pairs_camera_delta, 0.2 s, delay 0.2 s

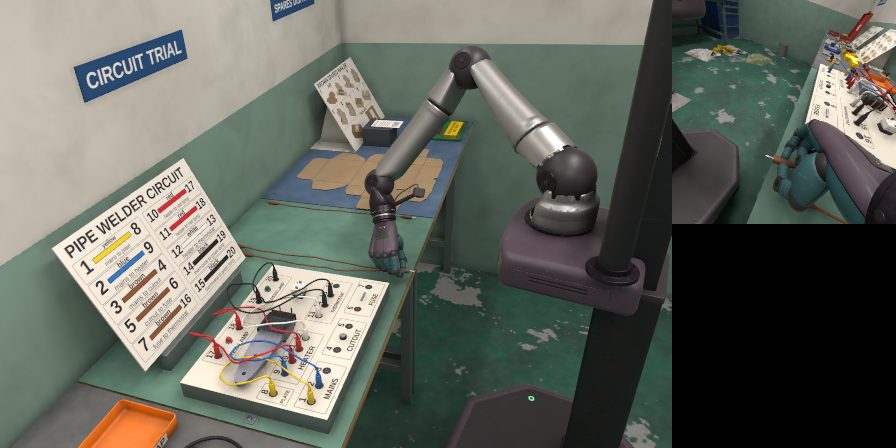R 167 125 1345, 39 85 36, -32 49 -81, 0, tips 18 35 106, 19 55 108, 7 45 65, -10 42 58, -21 41 53. Base. Camera 1591, -7 -86 -50

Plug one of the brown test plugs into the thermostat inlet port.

position x=-3 y=-18 z=-11 rotation rx=+0.3 ry=-3.9 rz=+2.6 thumb thumb_x=+0 thumb_y=+4 thumb_z=-1 index index_x=+1 index_y=-4 index_z=-2 middle middle_x=+0 middle_y=+0 middle_z=+0 ring ring_x=+0 ring_y=+0 ring_z=+0 little little_x=+0 little_y=+0 little_z=+0 | base forward=+0 left=+0 turn_left=+0.0
